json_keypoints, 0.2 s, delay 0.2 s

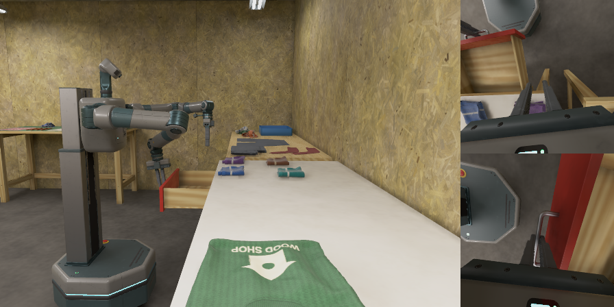R 365 -23 700, 14 0 -99, 99 -1 14, 12. L 600 304 911, 0 -18 -98, 0 98 -18, 29. Base. Camera 777 -1892 1206, -1 99 -16, 100 1 0
{"right": {"points": [348.5, -23.0, 818.8, 349.5, -23.3, 697.8, 380.9, -23.6, 702.2]}, "left": {"points": [600.2, 325.2, 1029.0, 600.4, 328.4, 906.5, 600.3, 280.0, 915.1]}, "base": [0.0, 0.0, 0.000]}

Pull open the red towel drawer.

{"right": {"points": [337.4, -23.5, 817.7, 340.2, -23.7, 697.3, 360.0, -23.9, 699.4]}, "left": {"points": [599.6, 325.2, 1029.3, 599.9, 328.4, 906.9, 599.8, 280.0, 915.5]}}
